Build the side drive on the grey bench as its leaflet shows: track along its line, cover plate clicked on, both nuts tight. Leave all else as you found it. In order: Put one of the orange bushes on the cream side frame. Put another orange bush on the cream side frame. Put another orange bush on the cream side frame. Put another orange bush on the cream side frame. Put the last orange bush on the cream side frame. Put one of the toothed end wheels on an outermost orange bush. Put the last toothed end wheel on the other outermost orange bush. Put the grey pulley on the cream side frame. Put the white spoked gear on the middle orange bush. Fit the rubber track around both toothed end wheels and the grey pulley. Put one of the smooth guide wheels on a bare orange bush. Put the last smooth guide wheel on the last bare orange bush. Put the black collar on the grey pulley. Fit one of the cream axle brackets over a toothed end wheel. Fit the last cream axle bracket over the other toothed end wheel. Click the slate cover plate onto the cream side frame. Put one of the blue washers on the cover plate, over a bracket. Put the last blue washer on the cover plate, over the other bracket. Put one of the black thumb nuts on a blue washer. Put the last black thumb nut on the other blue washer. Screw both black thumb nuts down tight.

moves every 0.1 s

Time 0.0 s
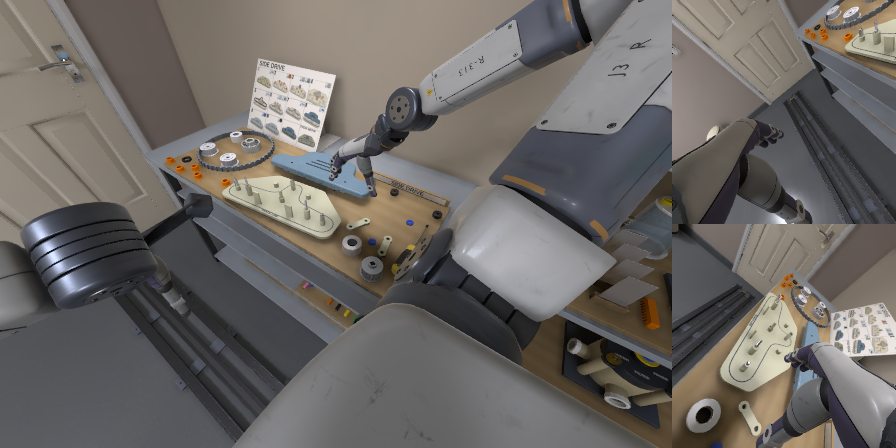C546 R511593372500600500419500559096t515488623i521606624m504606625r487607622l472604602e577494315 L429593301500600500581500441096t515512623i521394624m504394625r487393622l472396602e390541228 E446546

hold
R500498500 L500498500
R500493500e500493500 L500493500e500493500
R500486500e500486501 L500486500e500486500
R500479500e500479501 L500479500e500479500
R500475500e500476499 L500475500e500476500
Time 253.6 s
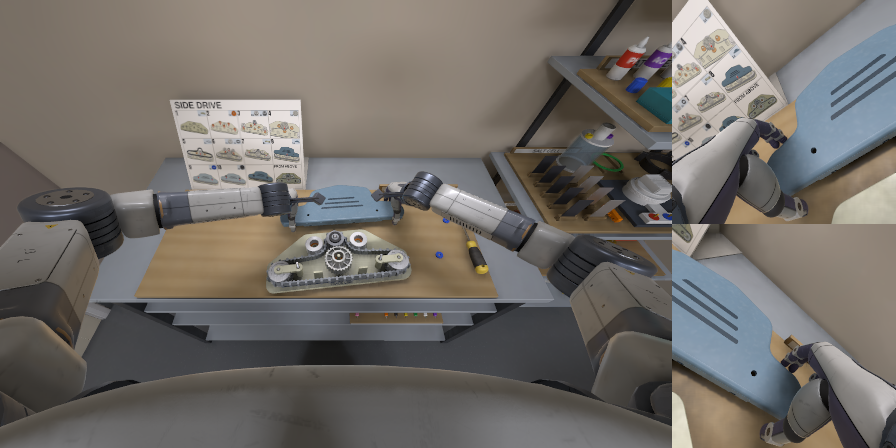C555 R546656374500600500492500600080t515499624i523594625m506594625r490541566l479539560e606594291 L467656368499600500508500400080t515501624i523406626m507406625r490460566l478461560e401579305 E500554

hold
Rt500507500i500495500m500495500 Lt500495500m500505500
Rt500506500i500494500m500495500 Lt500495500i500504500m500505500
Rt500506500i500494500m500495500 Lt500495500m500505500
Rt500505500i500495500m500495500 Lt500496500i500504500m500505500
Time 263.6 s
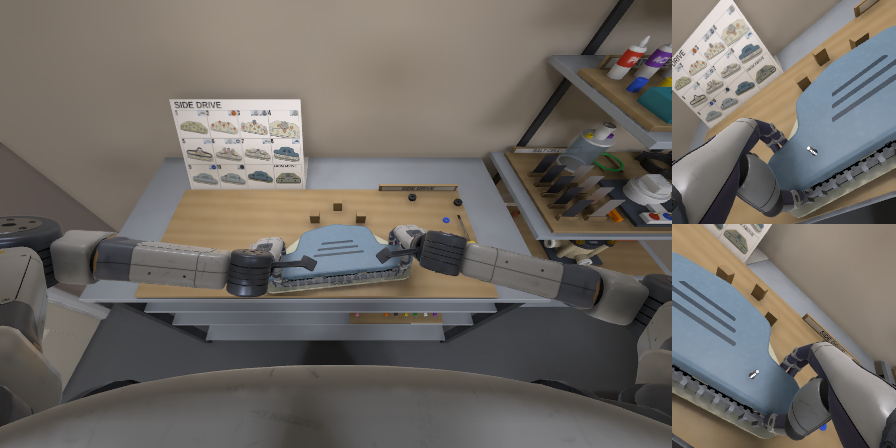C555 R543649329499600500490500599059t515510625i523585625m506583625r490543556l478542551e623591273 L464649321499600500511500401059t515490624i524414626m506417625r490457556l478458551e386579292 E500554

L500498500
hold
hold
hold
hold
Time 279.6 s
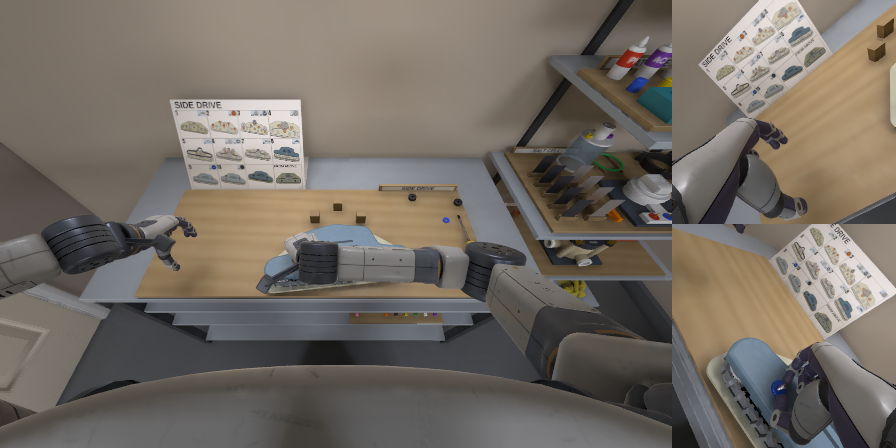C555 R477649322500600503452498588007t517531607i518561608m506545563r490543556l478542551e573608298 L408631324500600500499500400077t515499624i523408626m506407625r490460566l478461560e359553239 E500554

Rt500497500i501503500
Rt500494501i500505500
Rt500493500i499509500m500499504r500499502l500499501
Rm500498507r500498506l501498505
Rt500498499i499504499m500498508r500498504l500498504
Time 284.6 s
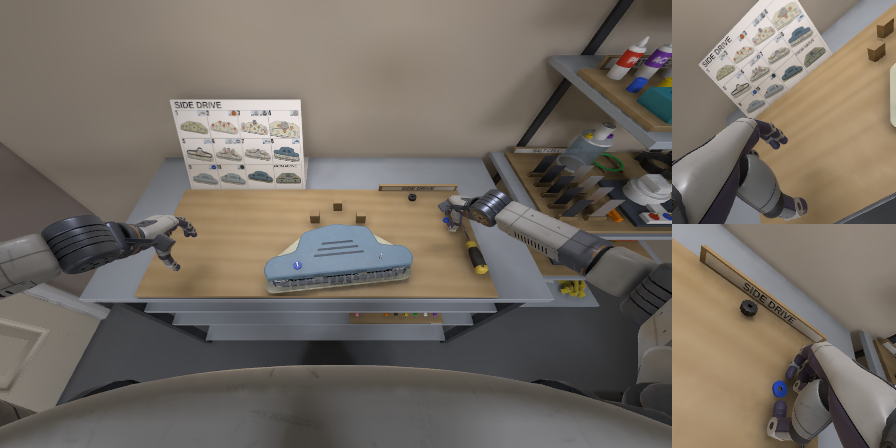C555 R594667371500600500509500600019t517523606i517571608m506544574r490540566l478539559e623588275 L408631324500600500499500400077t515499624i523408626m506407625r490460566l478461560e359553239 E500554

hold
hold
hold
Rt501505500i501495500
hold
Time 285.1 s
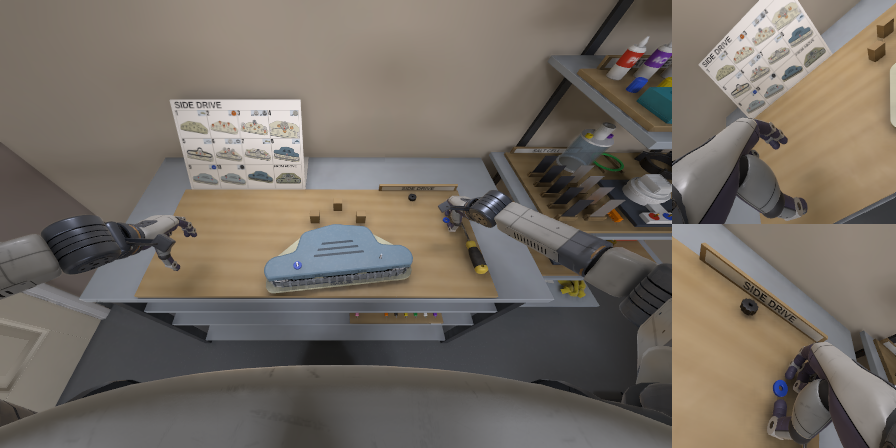C555 R594667371500600500509500600015t517525606i517568608m506544574r490540566l478539559e623588275 L408631324500600500499500400077t515499624i523408626m506407625r490460566l478461560e359553239 E500554

Rt500504500i500495500
Rt500502500i501495500
Ri501495500
Rt500502500i501495500
Rt500503500i500495500
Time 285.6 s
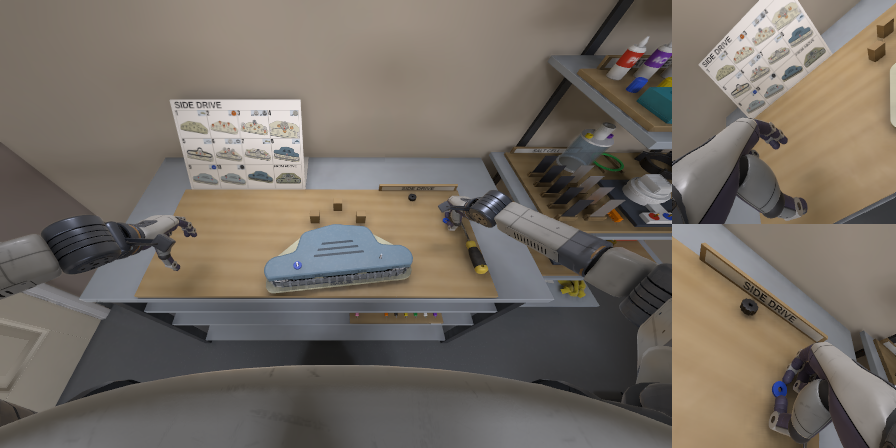C555 R594667371500600500509500600008t517529607i518561608m506544574r490540566l478539559e623588275 L408631324500600500499500400077t515499624i523408626m506407625r490460566l478461560e359553239 E500554

Rt500504500i500495500
Rt500501499i500498499
R500502500t501503498i501496497m500500497r500501498l501501498
R500502500t501504497r500500497
Rm500500497r500500497l501501497
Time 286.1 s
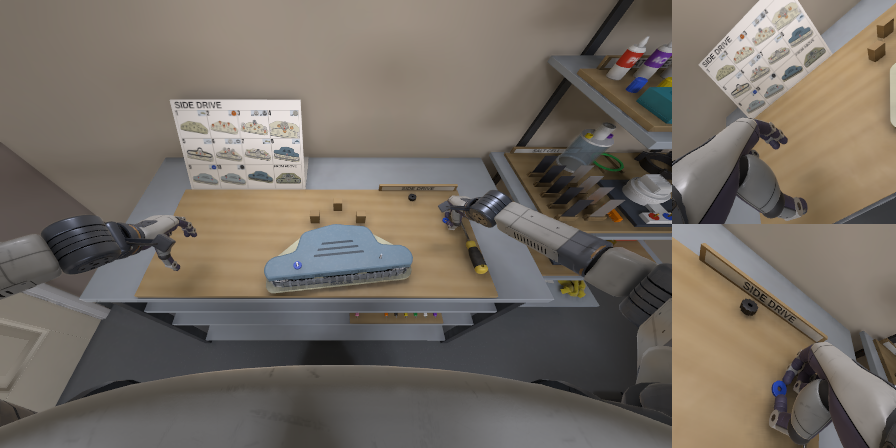C555 R594667371500600500509500600007t518530607i518561608m506544572r490540563l479540557e623588275 L408631324500600500499500400077t515499624i523408626m506407625r490460566l478461560e359553239 E500554

Rt500503498m500500497r500500497
Rm500500497r500500497l500500498
Rt499503498m500500497r500500497l500500498
hold
Rm500500497r500501497l500501498
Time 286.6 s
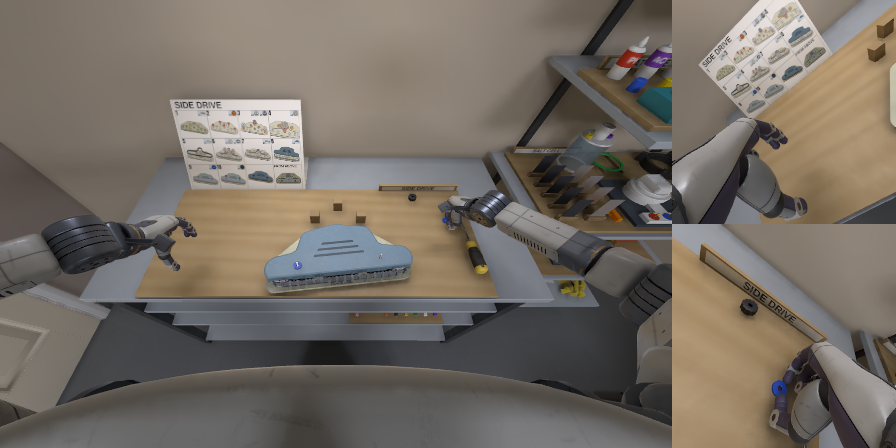C555 R594667371500600500509500600007t518530607i518561608m506544568r490540560l479540554e623588275 L408631324500600500499500400077t515499624i523408626m506407625r490460566l478461560e359553239 E500554

hold
R500500500
R500498500m500500497r500501498l500501498
R500494500
R500489500
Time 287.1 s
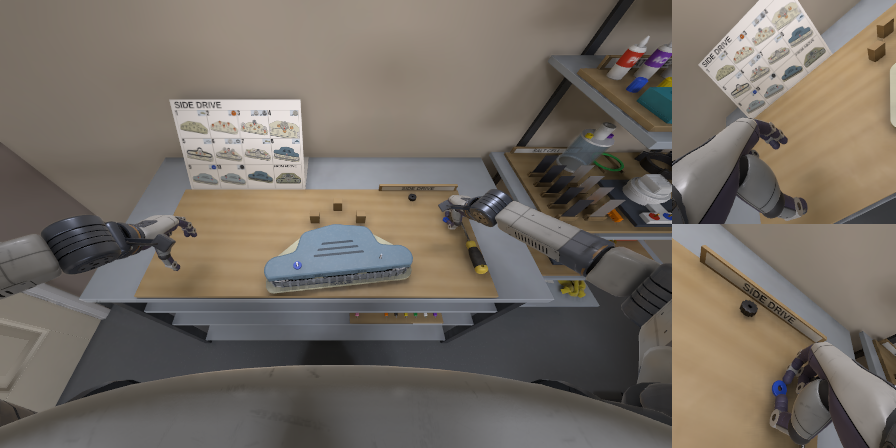C555 R594666371500600500509500600007t518531607i518561608m506544563r490542556l478542551e623588275 L408631324500600500499500400077t515499624i523408626m506407625r490460566l478461560e359553239 E500554

R500484500i501494497m500501499r499501499
R491481494500498500500
R478480486500494499500
R466482477500490500500
R460484473500489500500
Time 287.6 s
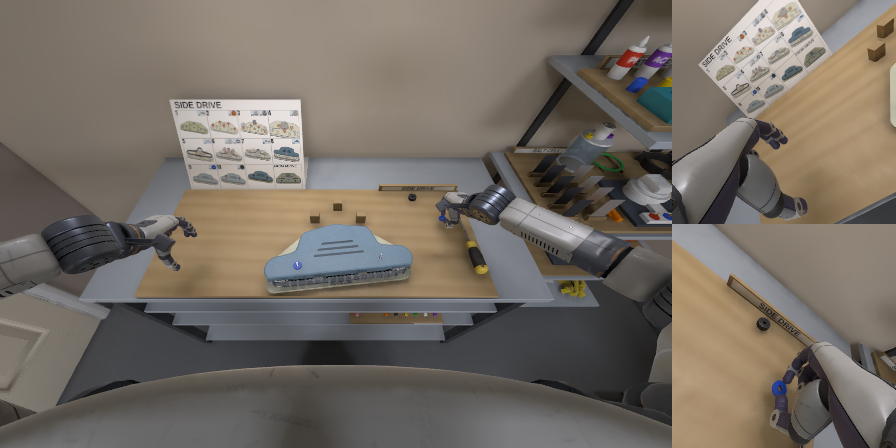C555 R585657364500600500500500600007t518531607i518561608m506545563r490542556l478542551e626585272 L408631324500600500499500400077t515499624i523408626m506407625r490460566l478461560e359553239 E500554

R457485470499488500500
R456486470499488500500
R456486470500488500500
R455486470500488500500e501497501
R456486470499488500500
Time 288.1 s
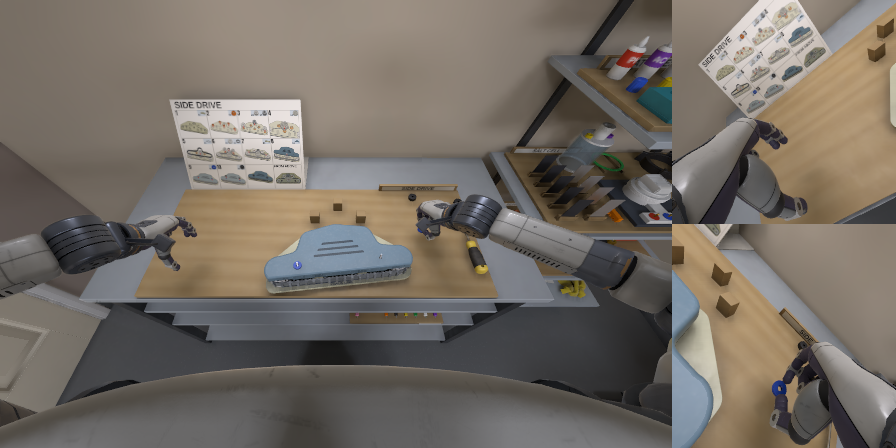C555 R562650349501600500479500598007t518531607i518561608m506545563r490542556l478542551e628584270 L408631324500600500499500400077t515499624i523408626m506407625r490460566l478461560e359553239 E500554

R456486470499488501500
R455486470499488501500
R455486470500487500500
R458486472500488500500
R461487474499489500500
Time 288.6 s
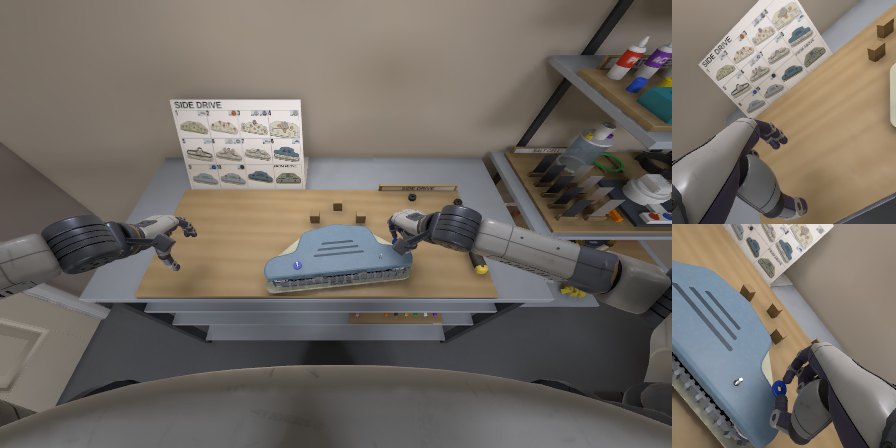C555 R541642335500600500459500591007t518531607i518561608m506545563r490542556l478542551e625586274 L408631324500600500499500400077t515499624i523408626m506407625r490460566l478461560e359553239 E500554

R469490479499492500500
R477493485500494500500
R488496491500496500500
R495498497
hold
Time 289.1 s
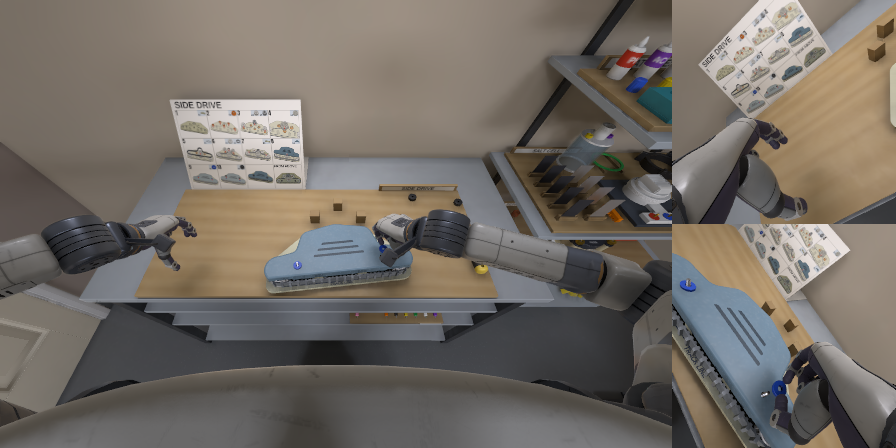C555 R532640329501600500452500588007t518531607i518561608m506545563r490542556l478542551e622589277 L408631324500600500499500400077t515499624i523408626m506407625r490460566l478461560e359553239 E500554

hold
hold
hold
hold
R499508497500501501500
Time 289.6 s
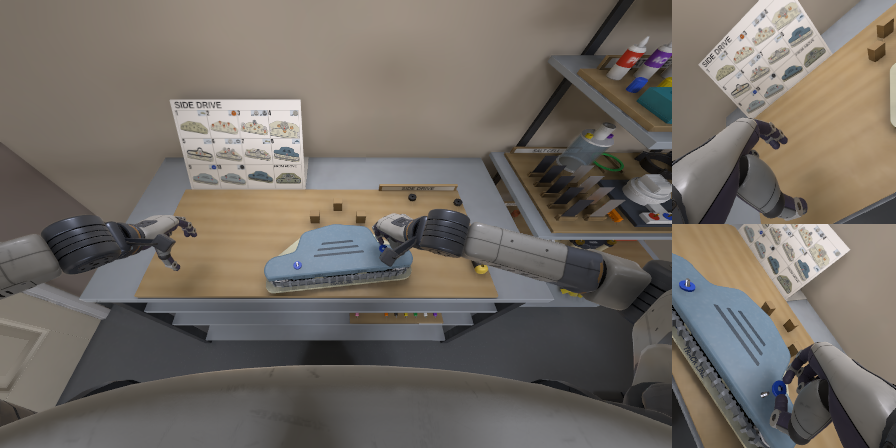C555 R533640329501600500452500588007t518531607i518561608m506545563r490542556l478542551e622589277 L408631324500600500499500400077t515499624i523408626m506407625r490460566l478461560e359553239 E500554

R499514496501501501500
R499516496
R499512498e499502499
R499510499
R500509500
